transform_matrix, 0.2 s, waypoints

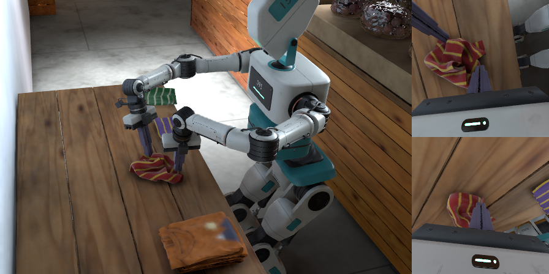R 561 -33 840, -17 24 -96, -82 -58 0, 2. L 477 85 838, -2 -27 -96, -100 7 0, 2. Base. Camera 864 1447 1864, -29 -80 -53, -95 30 6
right matrix: 0.555 -0.815 -0.167 0.561 -0.780 -0.579 0.237 -0.033 -0.289 -0.001 -0.957 0.840; gripper: 0.002
left matrix: -0.064 -0.998 -0.016 0.477 -0.959 0.066 -0.274 0.085 0.275 -0.002 -0.962 0.838; gripper: 0.002
base: 0.000 0.000 0.000

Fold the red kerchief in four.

right matrix: 0.421 -0.898 -0.126 0.538 -0.864 -0.439 0.246 -0.055 -0.276 0.005 -0.961 0.904; gripper: 0.003
left matrix: -0.020 -1.000 -0.008 0.469 -0.966 0.021 -0.257 0.113 0.257 0.003 -0.966 0.902; gripper: 0.003
